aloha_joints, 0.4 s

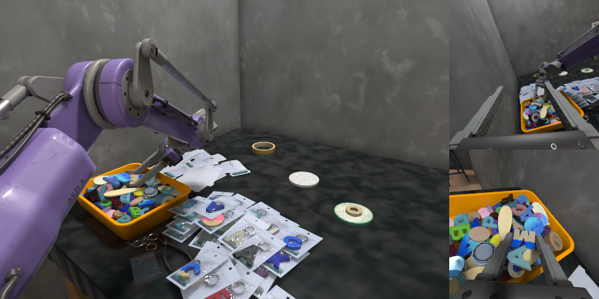R joints 18 61 111 53 103 58, 594 -201 59, -5 81 -59, 97 19 18, 47. L joints 3 -7 127 91 51 71, 428 13 323, 66 -75 -8, -75 -63 -21, 80. Torso joints 278. Camera -191 -403 451, 92 -6 -38, -8 -100 -4
[0.047, -0.124, 2.223, 1.586, 0.895, 1.241, 1.00, 0.317, 1.058, 1.939, 0.919, 1.792, 1.007, 0.58, 0.278]

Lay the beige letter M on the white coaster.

[0.047, -0.124, 2.223, 1.586, 0.895, 1.241, 1.00, 0.317, 1.058, 1.939, 0.919, 1.792, 1.007, 0.50, 0.278]
